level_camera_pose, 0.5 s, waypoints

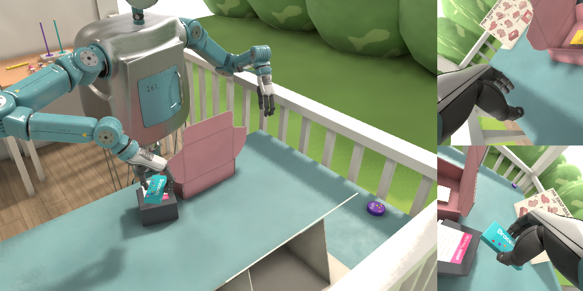R -193 685 833, 0 100 0, 100 0 -4, 42, tips 15 17 124, 21 75 125, 4 74 126. L 173 686 1307, 0 100 0, -30 0 95, 46, tips 15 -16 124, 21 -77 125, 4 -77 125. Base. Camera 1628, -1 55 84, 100 2 0
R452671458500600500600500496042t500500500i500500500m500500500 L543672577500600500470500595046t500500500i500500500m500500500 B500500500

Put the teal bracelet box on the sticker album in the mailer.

R452671458500600501600500497028t501519496i500488498m500493498 Lt500499499 B416519500
